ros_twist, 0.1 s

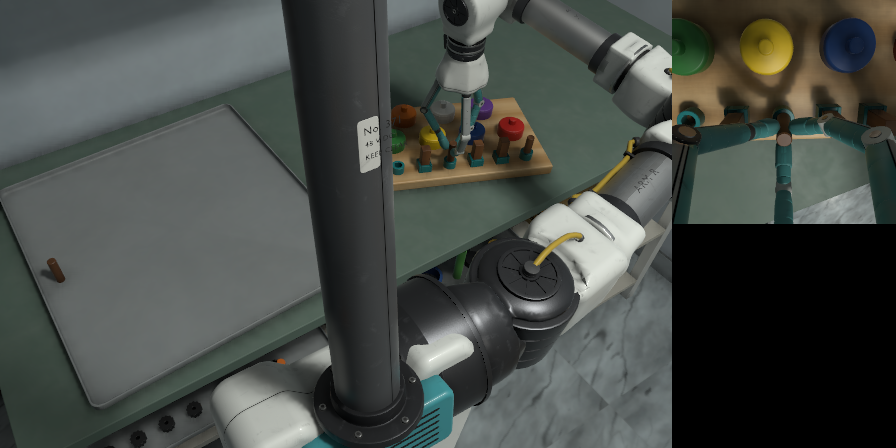R 503 -488 74, 1 -6 -100, -78 -62 2, 10, tips 0 -11 199, 10 6 199, -10 6 199. Base. Camera -164 134 836, 59 -33 -74, -49 -87 0

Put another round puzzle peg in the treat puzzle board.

twist: {linear: {x: 0.004, y: -0.004, z: -0.023}, angular: {x: 0.00, y: 0.05, z: 0.00}}
gripper: {position: 0.000}
thumb: {thumb_x: 0.000, thumb_y: 0.000, thumb_z: 0.000}
index: {index_x: 0.000, index_y: 0.000, index_z: 0.000}
middle: {middle_x: 0.000, middle_y: 0.000, middle_z: 0.000}
cmd_vel: {linear: {x: 0.000, y: 0.000}, angular: {z: 0.00}}
